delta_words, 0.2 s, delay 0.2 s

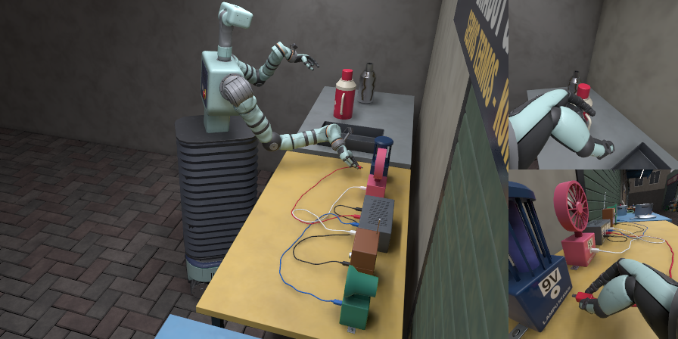R 472 989 1798, 72 64 -25, -33 0 -95, 3, tips 12 27 105, 13 47 105, 6 38 53. L 318 683 2303, 71 53 -46, -54 0 -84, 32, tips 13 -9 104, 12 -70 105, 5 -37 62. Base. Camera 1033, 0 49 87, 100 -1 0

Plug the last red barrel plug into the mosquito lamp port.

R right 12 down 1 near 3 cw 1 close 3t502520493i504482492m500500500 L right 0 tipaway 0 open 1t500501500m500500500 B500500500
